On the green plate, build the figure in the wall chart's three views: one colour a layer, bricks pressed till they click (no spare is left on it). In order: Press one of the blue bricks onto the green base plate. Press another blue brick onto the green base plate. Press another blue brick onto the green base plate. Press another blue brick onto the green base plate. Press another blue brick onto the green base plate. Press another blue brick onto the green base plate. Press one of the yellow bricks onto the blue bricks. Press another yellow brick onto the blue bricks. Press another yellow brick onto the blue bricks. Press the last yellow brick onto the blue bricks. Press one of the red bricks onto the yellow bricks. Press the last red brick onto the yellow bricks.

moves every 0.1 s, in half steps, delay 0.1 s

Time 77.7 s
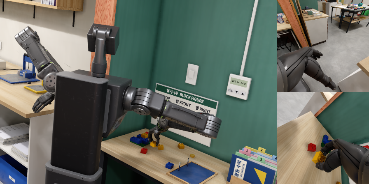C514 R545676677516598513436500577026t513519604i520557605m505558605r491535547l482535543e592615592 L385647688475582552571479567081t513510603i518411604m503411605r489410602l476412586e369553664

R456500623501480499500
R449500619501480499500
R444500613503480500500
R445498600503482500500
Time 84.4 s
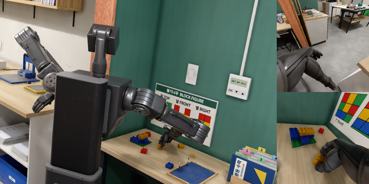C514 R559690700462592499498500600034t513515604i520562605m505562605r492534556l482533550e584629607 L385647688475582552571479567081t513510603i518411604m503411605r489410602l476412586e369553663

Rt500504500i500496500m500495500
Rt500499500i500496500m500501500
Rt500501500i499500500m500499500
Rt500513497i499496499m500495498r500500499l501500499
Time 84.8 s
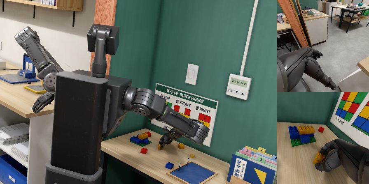C514 R559691700462592499498500600030t513516605i520558605m505559605r492534556l482533550e584629607 L385647688475582552571479567081t513510603i518411604m503411605r489410602l476412586e369553663

Rt502524493i499491497m499489496r500500497l501500498
Rt503530489i499487496m499486494
Rt503528490i498487496l501500498
Ri498486496m500485494r500500498l500500498
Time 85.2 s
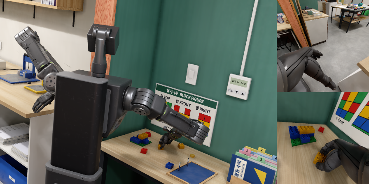C514 R559691700462592499498500600026t513520604i520558605m505558605r492534553l482533548e584629607 L385647688475582552571479567081t513510603i518411604m503411605r489410602l476412586e369553663

R499484499500504500500r500500498e506488500
R499460499500510500500t502528490r500500498l500500498e513476496
R487436507500520500500
R473422521500530500500r500500498l500501498
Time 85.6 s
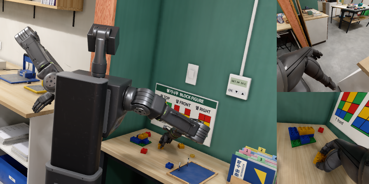C514 R559688701462592500502500600026t513520604i520558605m506558605r492534551l482533546e586626606 L385647688475582552571479567081t513510603i518411604m503411605r489410602l476412586e369553664

R451428538500538500500
R434448555501544501500
R419470567501546501500r500501498l500501498
R414486572501546501500
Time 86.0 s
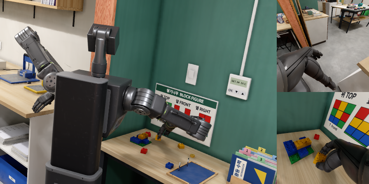C514 R550677707463592508523501597026t513520604i520558605m506558605r492534549l482534544e584627611 L385647688475582552571479567081t513510603i518411604m503411605r489410602l476412586e369553664

R412494574501546499500
R412498574501546499500
R418496568501544499500r500501499
R427490559500538500500
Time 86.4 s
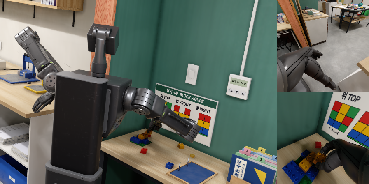C514 R536676720466593517547501588026t513520604i520558605m506558605r492535548l482535543e572635625 L385647688475582552571479567081t513510603i518411604m503411605r489410602l476412586e369553664

R446494543500528500500e442514558
R469506523e465508533
R487512507e483504514
R497510500
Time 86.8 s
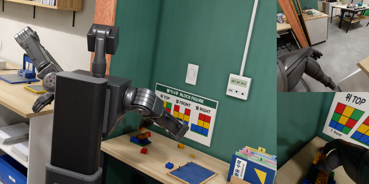C514 R528676728469593522559501580026t513520604i520558605m506558605r492535547l482535543e565637632 L385647688475582552571479567081t513510603i518411604m503411605r489410602l476412586e369553664

hold
hold
hold
R501506499500502500500
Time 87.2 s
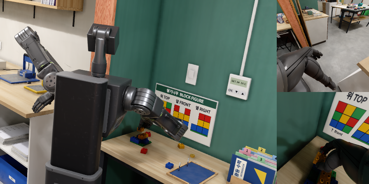C514 R528677728469593522560500580026t513520604i520558605m506558605r492535547l482535543e564638632 L385647688475582552571479567081t513510603i518411604m503411605r489410602l476412586e369553664

R503512497
R503518497
R501522496
R501522496
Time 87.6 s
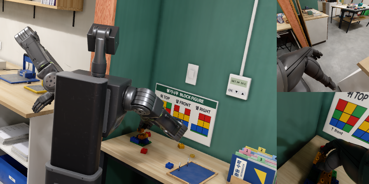C514 R528680728470593523561501579026t513520604i520558605m506558605r492535547l482535543e564639632 L385647688475582552571479567081t513510603i518411604m503411605r489410602l476412586e369553664

R503520494
R503518494
R503514494
R503510497
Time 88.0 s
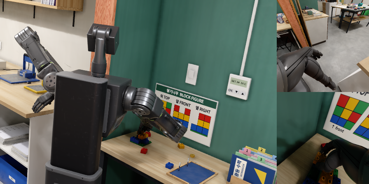C514 R528683727470593523561501579026t513520604i520558605m506558605r492535547l482535543e563640631 L385647688475582552571479567081t513510603i518411604m503411605r489410602l476412586e369553664

R503504500
R504502501
R504502501
R503512500
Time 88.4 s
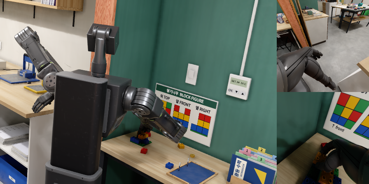C514 R529684728470593523561501579026t513520604i520558605m506558605r492535547l482535543e563640631 L385647688475582552571479567081t513510603i518411604m503411605r489410602l476412586e369553664

R500520497
R500522497
R500520497500500500500
hold
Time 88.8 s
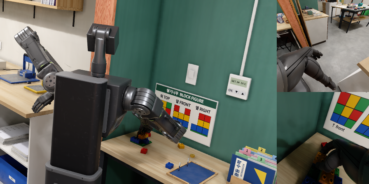C514 R529685728470592523561500579026t513520604i520558605m506558604r492535547l482535543e563641631 L385647688475582552571479567081t513510603i518411604m503411605r489410602l476412586e369553664

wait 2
R500506497t501515496i499493498m499493498
R500498497t500501500i500500501m500499500
Rt500499500i500501500m500501500
R500496497t500499500i500501500m500501500
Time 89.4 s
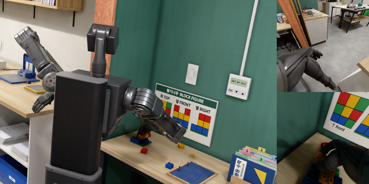C514 R529685728470592523561500579028t514518604i520559605m506559605r492535547l482535543e563641631 L385647688475582552571479567081t513510603i518411604m503411605r489410602l476412586e369553664

Rt500499500i500502500m500502500
R500492497t500498500i500503500m500502500
R507472496500502500500t500491500i500509500m500509500r500500502l500499503
R520452494500508500500t499492500r500499503e520480500
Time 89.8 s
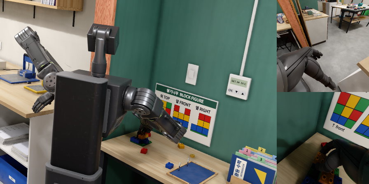C514 R529684727470592523561500579033t513516604i520562605m506561605r492535547l482535543e563640631 L385647688475582552571479567081t513510603i518411604m503411605r489410602l476412586e369553664

R555452484500518500500t499495500i500505500m499506500r500499506l500499505e533478487
R592466476500528500500e541480470
R619484469500536500500e544486459
R630494466500538500500r500500502l500500501e542488455
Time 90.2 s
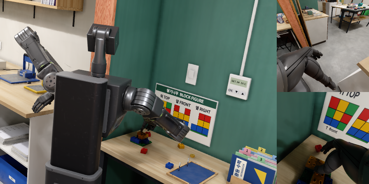C514 R538678725472592526569500572047t513509604i520568605m505569605r492534553l482534548e569637627 L385647688475582552571479567081t513510603i518411604m503411605r489410602l476412586e369553663

R631498464500540500500l501500501e538488456
R631498464500540500500r500499502l501499502e534488458
R631498464501540499500r500500501l500500501e530486462
R631500464501540499500r500500501l500500501e527486465
